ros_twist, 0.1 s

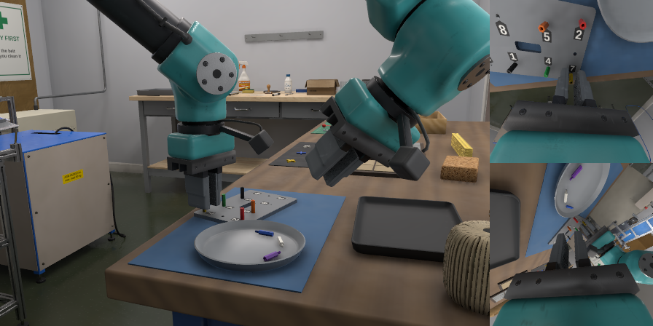R 705 -112 104, -13 68 -72, -79 37 49, 14. L 701 90 29, 0 0 -100, -100 2 0, 13. Camera 249 -349 224, 77 60 -22, 62 -79 -2

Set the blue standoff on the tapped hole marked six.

right_twist: {linear: {x: -0.007, y: 0.025, z: -0.004}, angular: {x: -0.12, y: -0.22, z: 0.22}}
right_gripper: {position: 0.014}
left_twist: {linear: {x: 0.000, y: 0.000, z: 0.064}, angular: {x: 0.00, y: 0.00, z: 0.04}}
left_gripper: {position: 0.013}
